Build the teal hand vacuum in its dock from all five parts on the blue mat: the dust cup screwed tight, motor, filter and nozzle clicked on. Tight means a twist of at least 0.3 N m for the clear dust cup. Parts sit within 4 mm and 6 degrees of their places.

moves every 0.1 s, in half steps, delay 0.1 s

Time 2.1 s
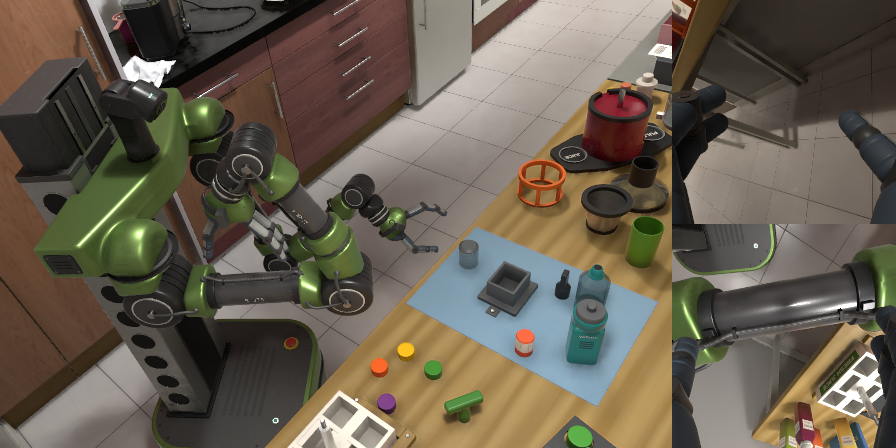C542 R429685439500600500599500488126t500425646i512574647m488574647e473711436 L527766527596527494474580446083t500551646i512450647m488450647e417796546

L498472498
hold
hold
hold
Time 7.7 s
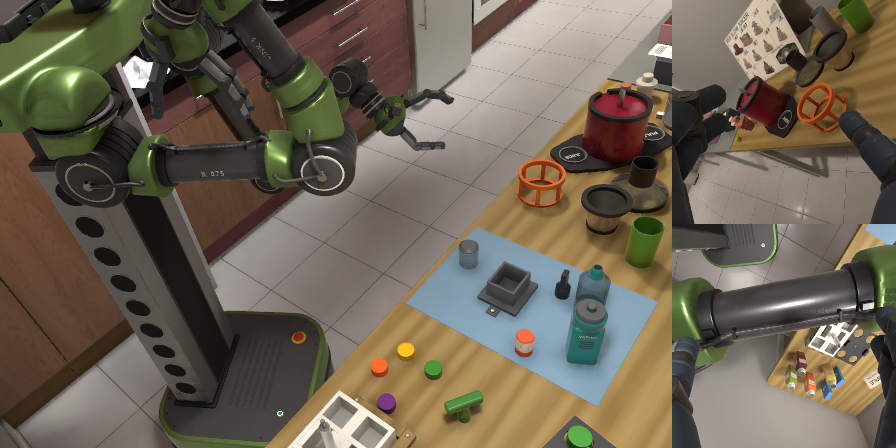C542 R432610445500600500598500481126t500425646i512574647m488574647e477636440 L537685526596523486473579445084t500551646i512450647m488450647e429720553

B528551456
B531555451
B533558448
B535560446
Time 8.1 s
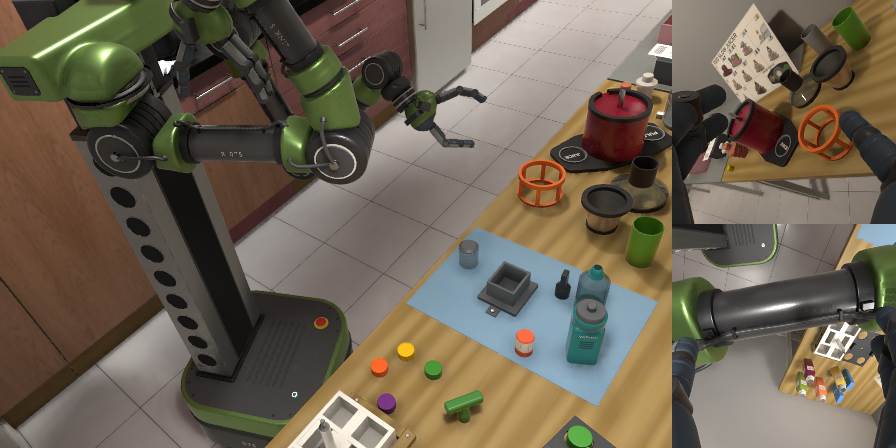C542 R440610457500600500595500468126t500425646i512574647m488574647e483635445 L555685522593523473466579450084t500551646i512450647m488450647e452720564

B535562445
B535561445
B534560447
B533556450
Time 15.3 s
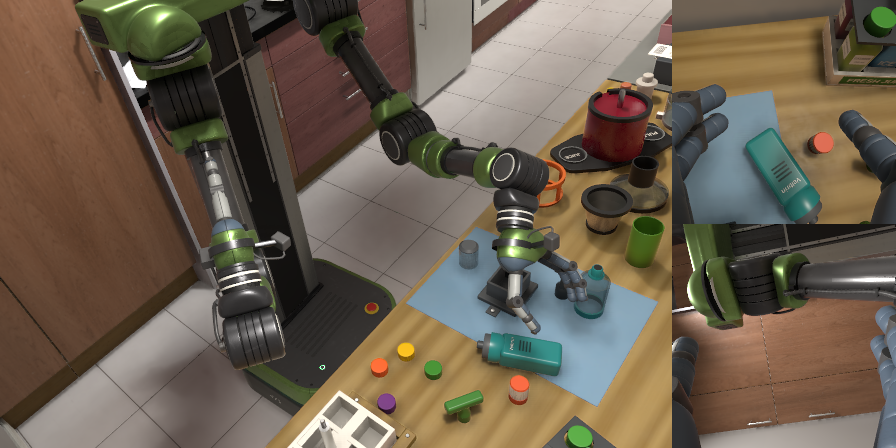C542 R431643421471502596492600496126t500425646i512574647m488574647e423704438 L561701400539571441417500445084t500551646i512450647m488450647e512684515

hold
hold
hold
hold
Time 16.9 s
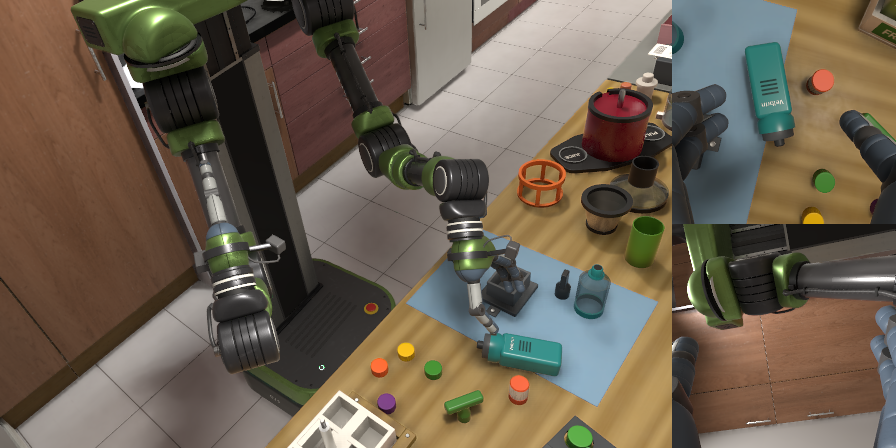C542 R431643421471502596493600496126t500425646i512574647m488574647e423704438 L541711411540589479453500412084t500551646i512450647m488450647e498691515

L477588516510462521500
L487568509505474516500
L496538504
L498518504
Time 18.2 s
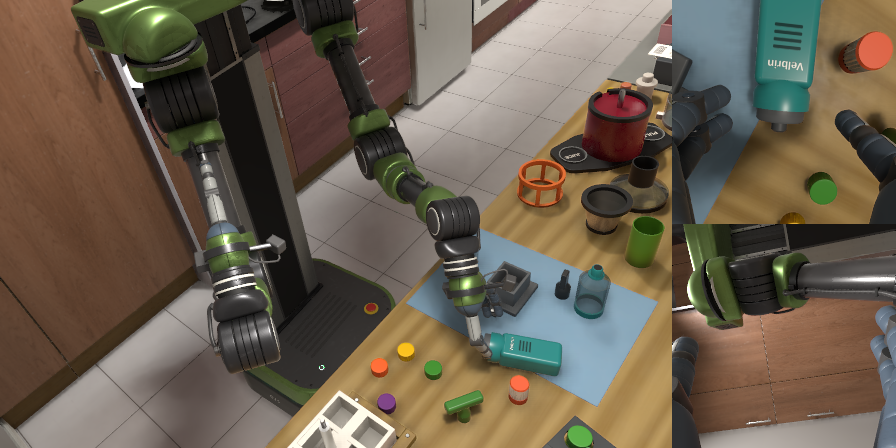C542 R431643421471502596493600496126t500425646i512574647m488574647e423704438 L539731413533594490470500405075t500547646i512454647m488454647e497693516

L506550501t500498500i500502500m500502500
L504540502500500500500t500490499i500507499m500507499
L502526502t500502500i500500499m500500499
Li500499500m500499500
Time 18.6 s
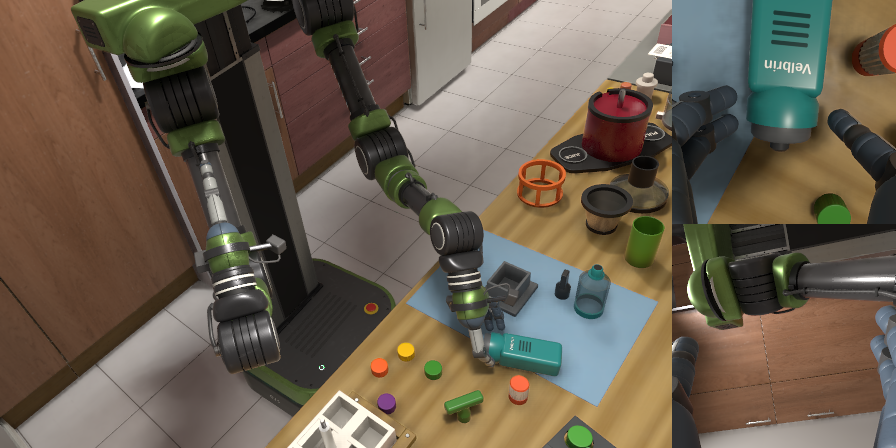C542 R431643421471502596493600496126t500425646i512574647m488574647e423704438 L540739413533594490470500405062t500539645i512460647m488460647e497694516

Lt500505500
hold
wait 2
L500500502t500491500i500508500m500508500
Lt500488500i500512500m500512500
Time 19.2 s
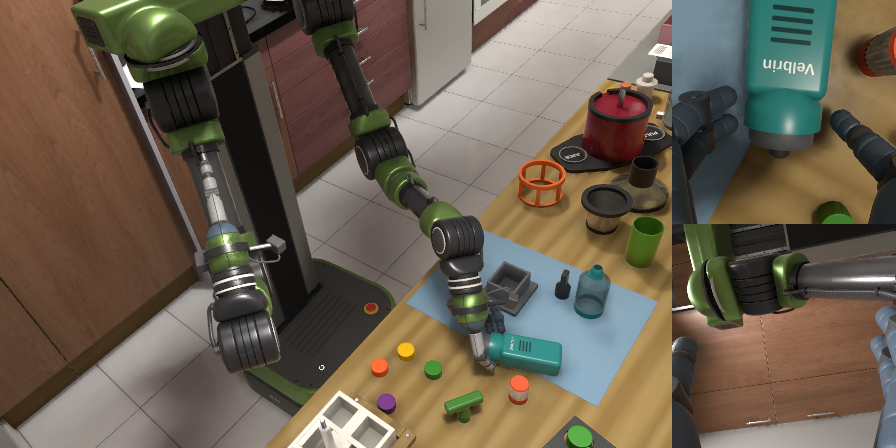C542 R431643421471502596493600496126t500425646i512574647m488574647e423704438 L540740413533594490470500405069t500543645i512458647m488458647e497694516

L500500502t500488500i500512500m500512500
Lt500488500i500512500m500512500
Lt500494499i500505499m500504499
L500494502t500480494i500515496m500515496
L500486502t500468487i500525492m500524492
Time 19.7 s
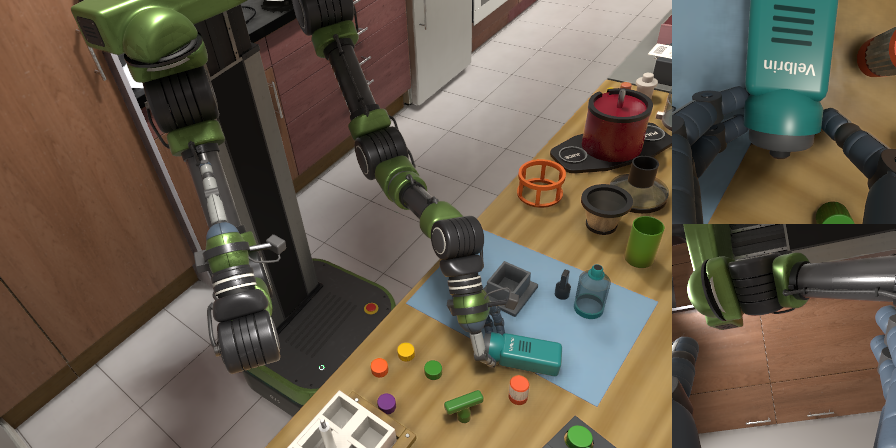C542 R431643421471502596493600496126t500425646i512574647m488574647e423704438 L540740413533594490470500405051t500535646i512466647m488466647e497694516

L500470502500504498500t500465485i500528491m500528491
L502446506501516492500t500465486i500530491m500529491
L503430510505532486500
L505434518508546477500i500531490
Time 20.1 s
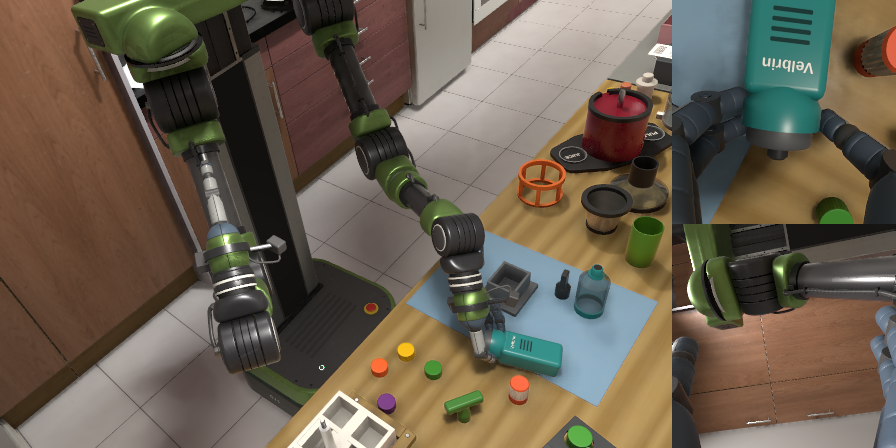C542 R431643421471502596492600496126t500425646i512574647m488574647e423704438 L540736413534594489466501406049t500532644i512466647m488467646e497694516

L508446523512558471500
L508464529513562465500
L510474529515564461500
L510484529515564459500
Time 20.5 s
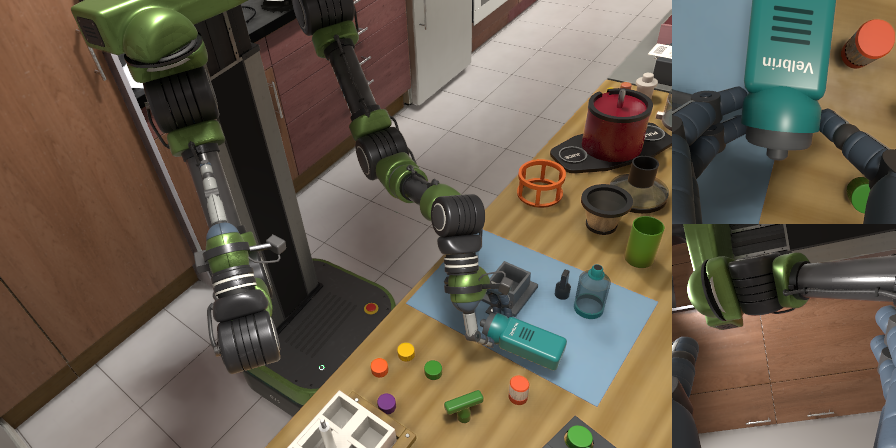C542 R431643421471502596492600496126t500425646i512574647m488574647e423704438 L542728416544588483440514421049t500532644i512466647m488467646e497696519

L510488527514564457500
L510490527516562456500
L510490527518562454500
L510488527520560452500
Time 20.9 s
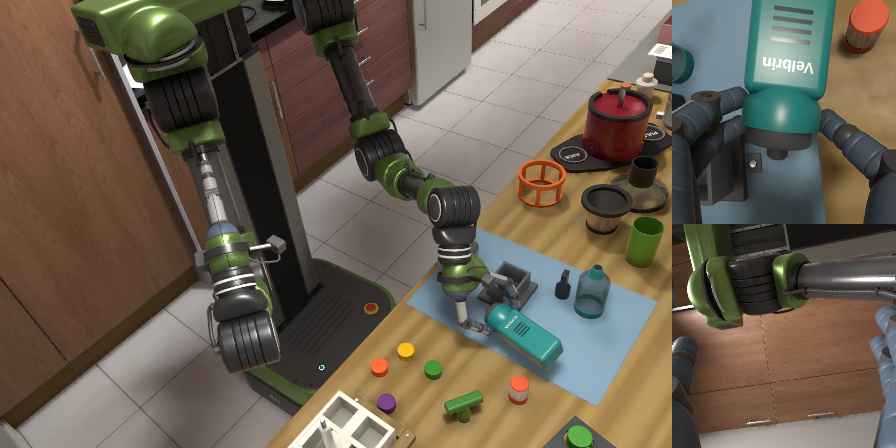C542 R431643421471502596493600496126t500425646i512574647m488574647e423704438 L544726420556578473423537448049t500532644i512466647m488467646e496700522

L510488529520558452500
L510486529522556452500
L510484529524554450500
L511480531526552450500
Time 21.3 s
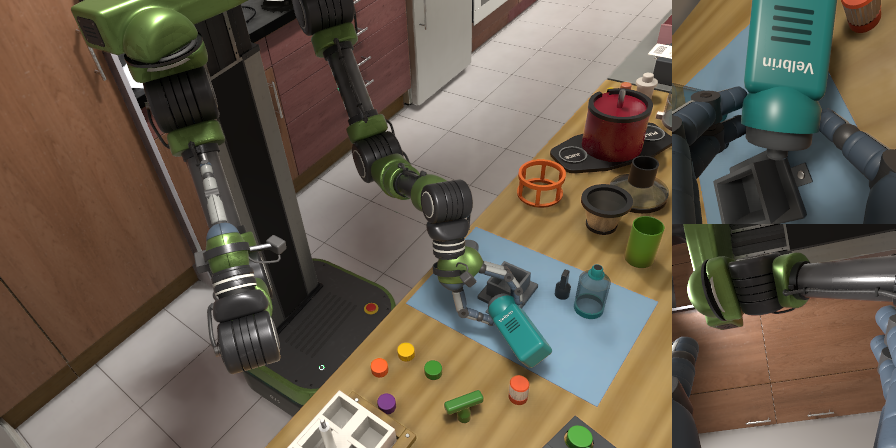C542 R431643421471502596493600496126t500425646i512574647m488574647e423704438 L546724424564567462424561479048t500532644i512466647m488467646e494703526

L511478531528550447500
L511476533532548447500
L513472535534546447500
L513468537536544447500
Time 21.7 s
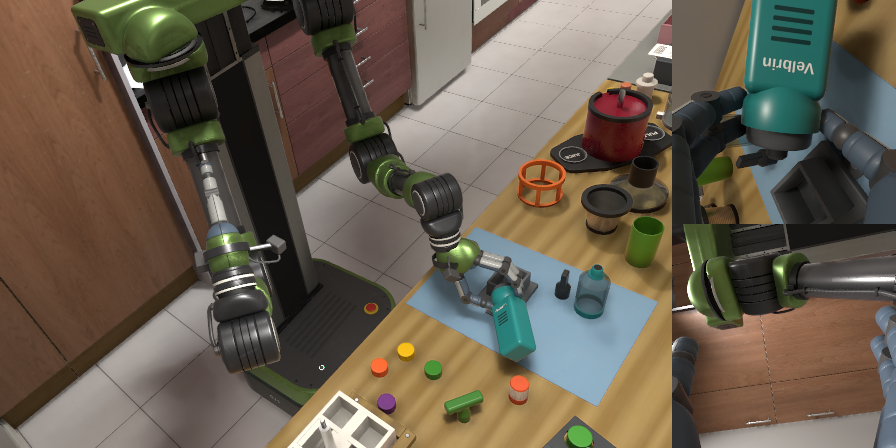C542 R431643421471502596492600496126t500425646i512574647m488574647e423704438 L548721428569554453443582510048t500532644i512466647m488467646e491706530

L515462537536542447500
L515460539538540447500
L515458539539538444500
L513454539541536444500
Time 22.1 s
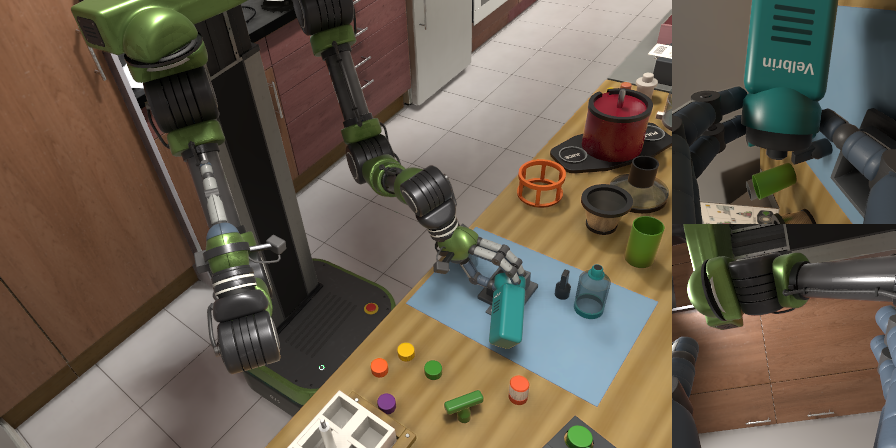C542 R431643421471502596492600496126t500425646i512574647m488574647e423704438 L551715433572544446474589538048t500532644i512466647m488467646e489709533

L513452539544534446500
L512450541544534446500
L512450541546532448500
L512452541548532448500
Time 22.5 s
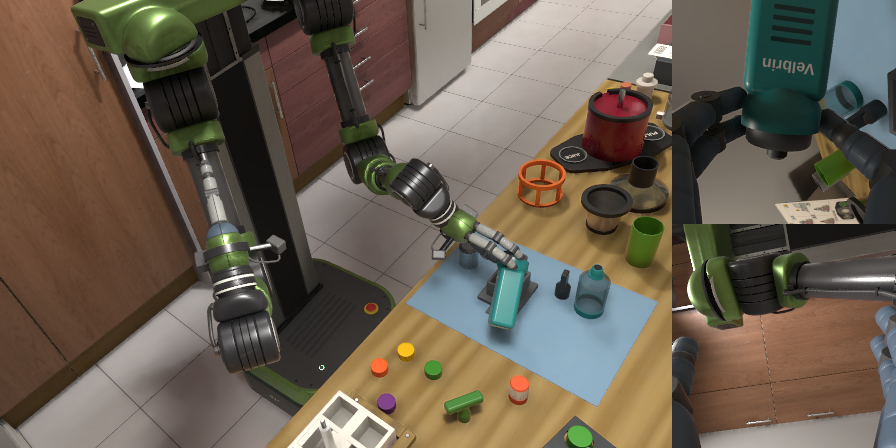C542 R431643421471502596493600496126t500425646i512574647m488574647e423704438 L553708439572536441510579561048t500532644i512466647m488467646e487711536

L509450539550530450500
L507456540552528451500
L505460538554528453500
L505468538556528455500
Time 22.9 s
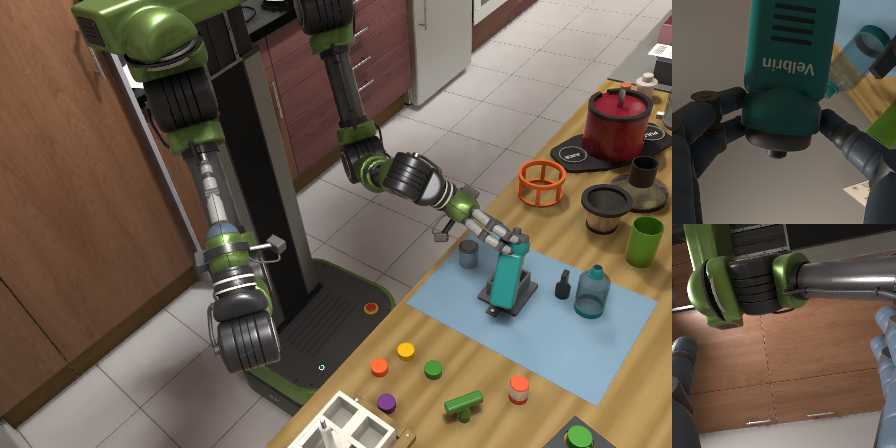C542 R431643421471502596492600496126t500425646i512574647m488574647e423704438 L554701445572533439540553575048t500532644i512466647m488469646e485713540

L505474536557528457500
L505486532555526461500
L502500528549524468500
L502514520538518477500
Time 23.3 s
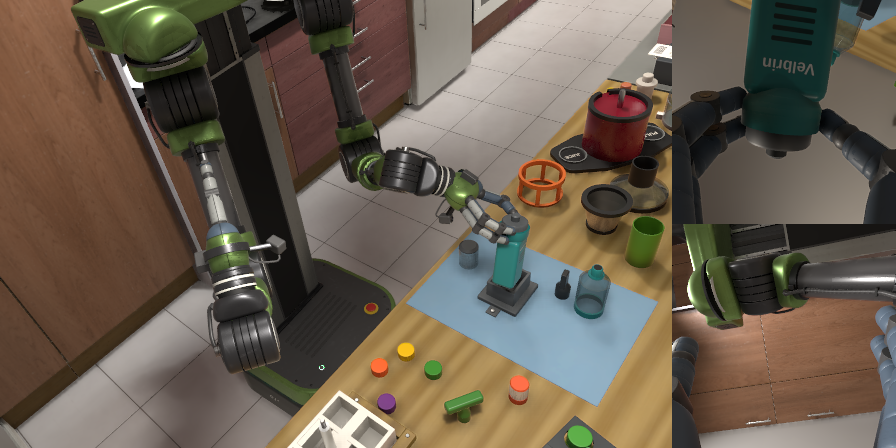C542 R431643421471502596492600496126t500425646i512574647m488574647e423704438 L555697450570537439560517578048t500532644i512466647m488469646e484716544

L499520514525512484500
L499516510
L499508506
hold
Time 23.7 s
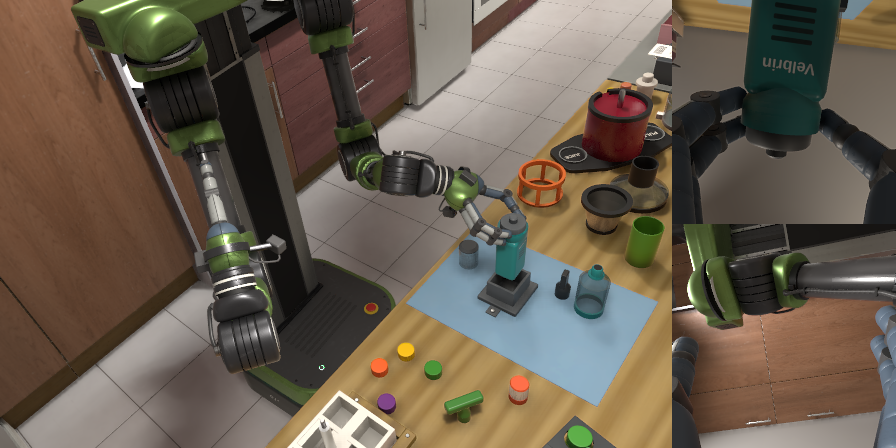C542 R431643421471502596492600496126t500425646i512574647m488574647e423704438 L555700452569540439566500575048t500532644i512466647m488469646e483717547

hold
Lt500467487
hold
L500502504498502502500
L500508504494502504500
L502518506492504505500
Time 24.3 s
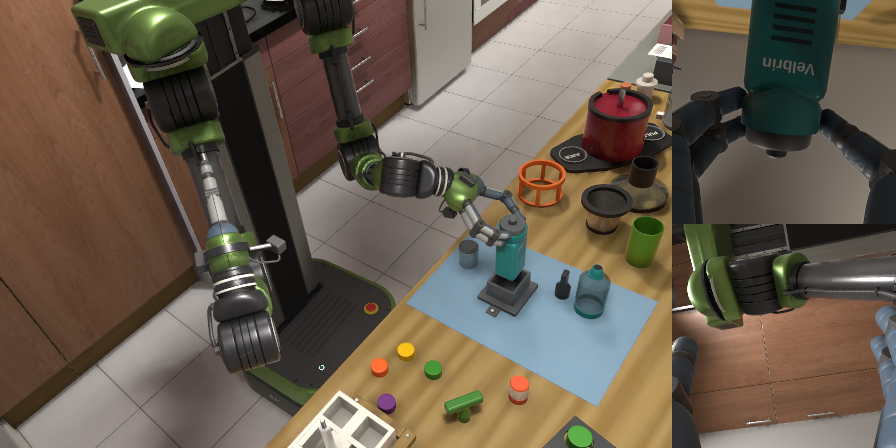C542 R431643421471502596493600496126t500425646i512574647m488574647e423704438 L555701452569540439566500575048t500532644i512466647m488469646e483717548

L500526504
L500536504
L500546502
L500552504498500500500
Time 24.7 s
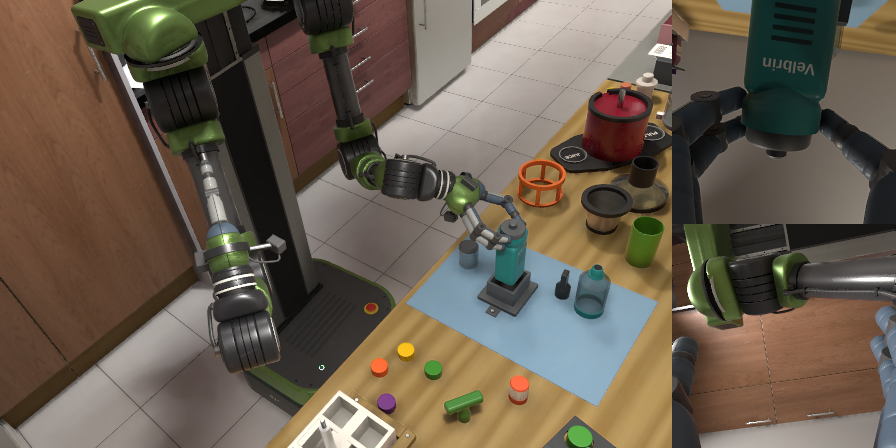C542 R431643421471502596492600496126t500425646i512574647m488574647e423704438 L555706452567539437567504574048t500532644i512466647m488469646e482718550

L500550504
L498544504
L498542502
L498538502
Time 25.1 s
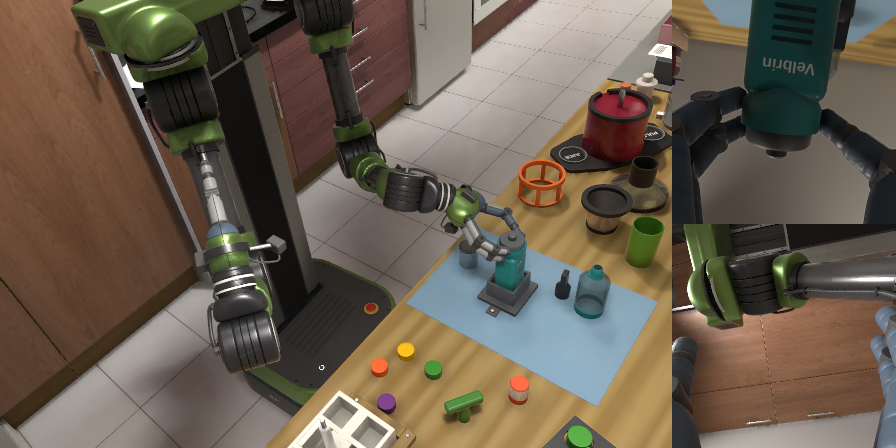C542 R431643421471502596492600496126t500425646i512574647m488574647e423704438 L556714452567539437567504574048t500532644i512466647m488469646e481719553

L498538504
L500542504
Lt500466487i500530491
hold
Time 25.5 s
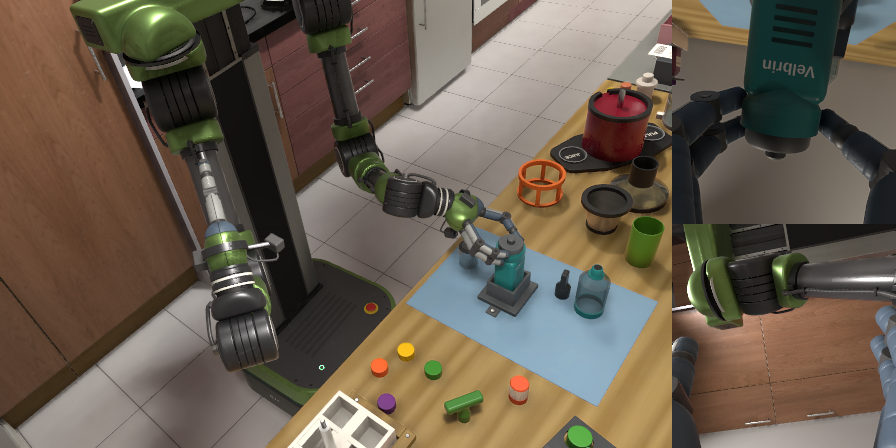C542 R430643421471502596493600496126t500425646i512574647m488574647e423703438 L555715452568536436567505574047t500531644i512466647m488468646e481719554

hold
hold
L500526502
L500514502
L500500502
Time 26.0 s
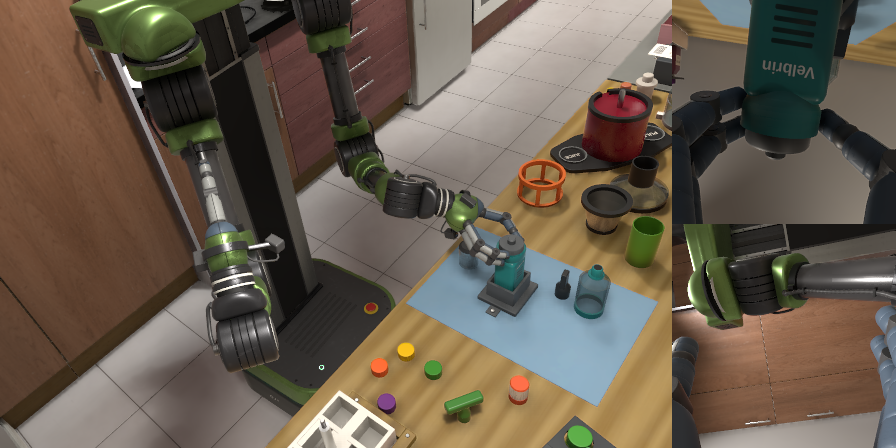C542 R430643421471502596493600496126t500425646i512574647m488574647e423704438 L555715452568536436567505574047t500531644i512466647m488468646e481719554

L500490502
L500490502
hold
L498490502
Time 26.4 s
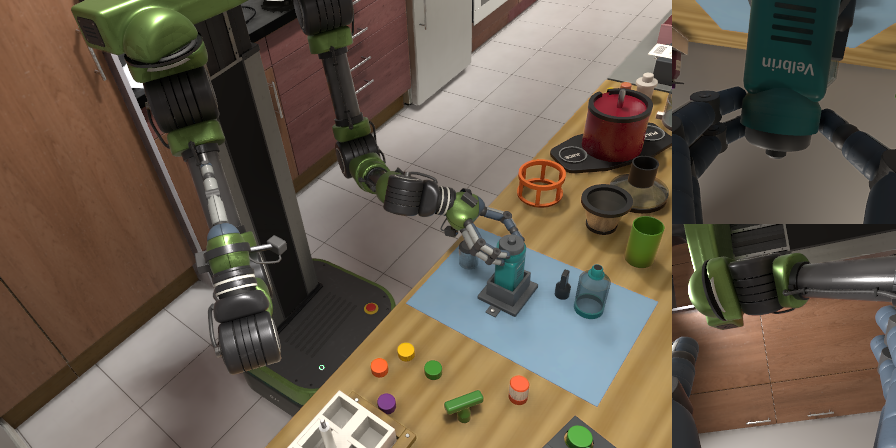C542 R431643421471502596492600496126t500425646i512574647m488574647e423704438 L556715452567539437567504574047t500531644i512465647m488469646e482719553

L498490502500500500500
hold
hold
L500494502t500482495i500516497m500514497
Lt500499500i500501500m500500501
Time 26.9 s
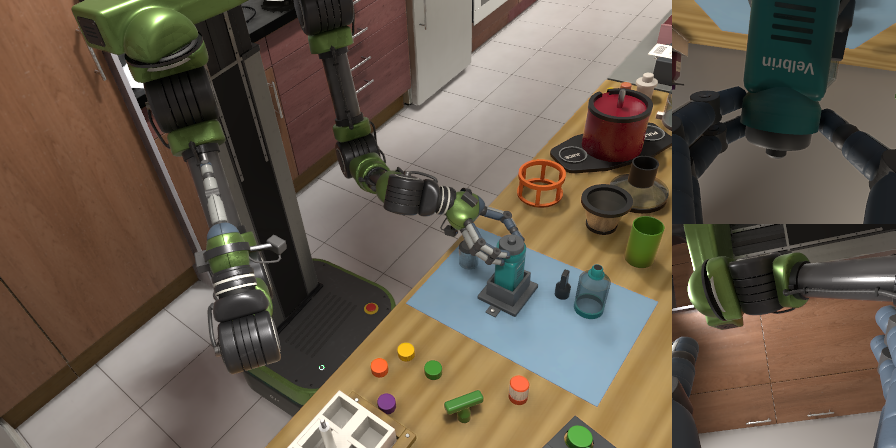C542 R431643421471502596492600496126t500425646i512574647m488574647e423704438 L556714452567539437567504574048t500532644i512465647m488469646e482719553

Lt500501500i500499500m500499500
L500494502t500502500i500497500m500497500
L500486500498500500500t500503500i500497500m500496500
L498476494494498504500t500507500i500493500m500492500
